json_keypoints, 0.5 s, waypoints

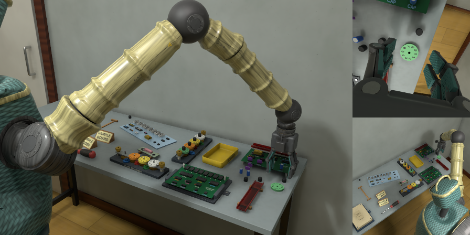R 635 -763 75, 1 -1 -100, -14 -99 0, 67. Base. Camera -483 -908 715, 82 43 -38, 46 -89 0
{"arm": {"points": [633.7, -762.2, 195.1, 640.7, -720.0, 75.0, 628.7, -805.7, 75.3]}, "base": [0.0, 0.0, 0.000]}

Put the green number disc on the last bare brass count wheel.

{"arm": {"points": [633.8, -761.1, 181.4, 640.4, -723.3, 61.3, 629.0, -800.0, 61.6]}, "base": [-0.1, 0.0, 0.000]}
